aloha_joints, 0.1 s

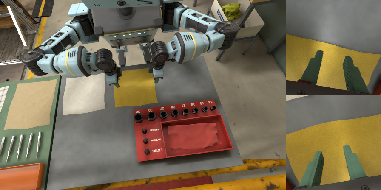R joints 137 36 -90 123 -77 88 -2, 410 -108 75, -1 6 -100, -100 2 1, 36. L joints 138 36 -91 123 -78 87 -5, 416 108 74, 1 -6 -100, 100 -3 1, 36. Torso joints 276. Base. Camera 831 21 775, -42 0 -91, 13 99 -6
[2.409, 0.634, -1.585, 2.140, -1.359, 1.516, -0.091, 0.33, 2.391, 0.634, -1.563, 2.142, -1.343, 1.528, -0.040, 0.33, 0.276, 0.000, 0.000, 0.000]

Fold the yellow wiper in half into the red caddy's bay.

[2.408, 0.638, -1.585, 2.142, -1.360, 1.516, -0.094, 0.33, 2.392, 0.631, -1.564, 2.140, -1.343, 1.529, -0.039, 0.33, 0.276, -0.002, -0.013, 0.000]
